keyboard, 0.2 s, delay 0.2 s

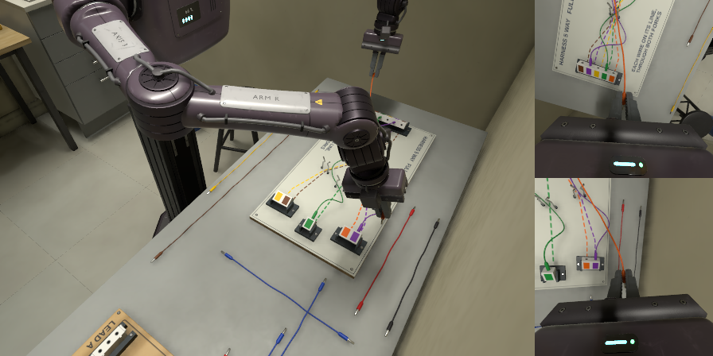R 239 593 449, 40 92 1, 84 -36 -41, 6. L 335 592 1000, -6 99 -16, -93 0 37, 6. Base. Camera 772, -1 74 68, 100 1 0

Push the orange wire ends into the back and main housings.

R> d1 f33 x6 L> f33 s1 x6
